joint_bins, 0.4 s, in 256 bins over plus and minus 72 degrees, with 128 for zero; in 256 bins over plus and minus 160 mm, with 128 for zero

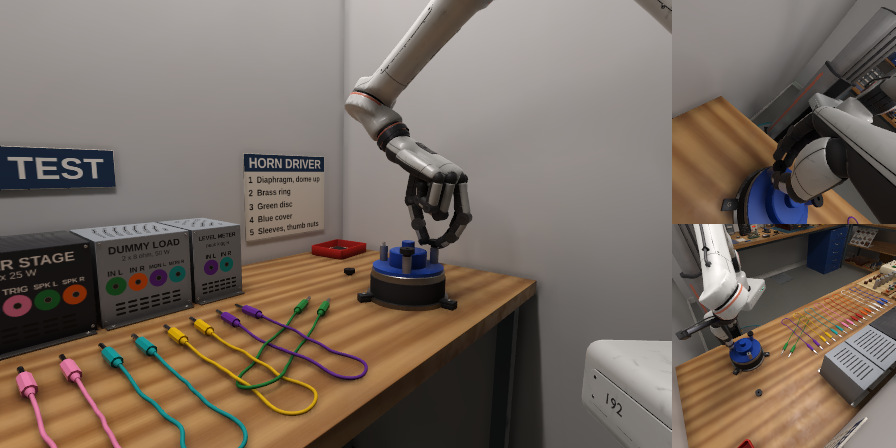R joints 57 32 86 -55 119 119, 261 -451 915, -1 0 -100, -83 55 1, 16, tips 20 46 176, 33 84 177, 9 84 177, -14 61 80, -31 59 73. Torso joints 465. Base. Camera 422 260 1038, 4 -99 -14, -100 -4 0

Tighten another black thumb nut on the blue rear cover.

146 133 119 165 134 185 3 128 128 128 128 128 128 128 128 128 128 128 128 128 128 128 128 128 128 128
